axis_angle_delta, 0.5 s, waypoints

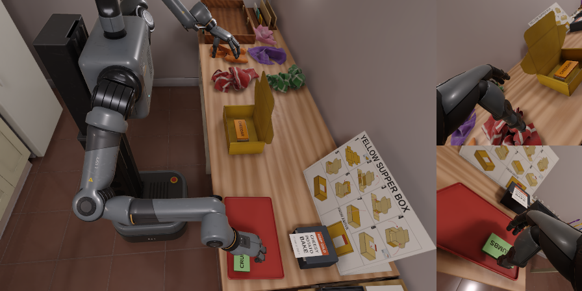R 438 -537 883, 1 0 -100, 99 -13 1, 64, tips 17 6 124, 27 87 125, 6 87 124, -16 87 121. L 449 325 1057, 16 -20 -97, -92 33 -22, 96, tips 17 12 122, 29 -106 123, 6 -107 125, -18 -107 121. Base. Camera 278 -780 1743, 10 62 -78, 99 -9 6

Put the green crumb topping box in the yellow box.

right position: 0.0 0.0 -4.2; rotation: -0.17 -0.91 0.38 0.2; gripper: 6.4; thumb: 0.0 0.0 0.0; index: 0.0 -0.1 0.0; middle: 0.0 -0.1 0.0; ring: 0.0 0.1 0.0
left position: 0.0 0.0 0.0; thumb: 0.0 0.0 0.0; index: 0.0 0.0 0.1; ring: 0.0 0.0 0.0
base: 0.0 0.0 0.0
